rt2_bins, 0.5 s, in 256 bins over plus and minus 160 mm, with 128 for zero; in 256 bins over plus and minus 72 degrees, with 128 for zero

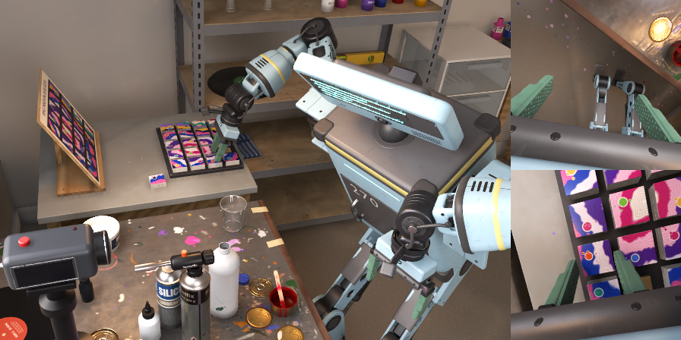R 203 -593 54, 32 -13 -94, -36 -93 1, 48. L 324 218 212, 0 -2 -100, 0 -100 2, 110. Base. Camera 1027 601 1026, -52 -63 -58, -79 61 5

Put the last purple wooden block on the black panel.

0 199 119 137 133 142 130 116 128 128 128 128 128 128 0 128 128 128
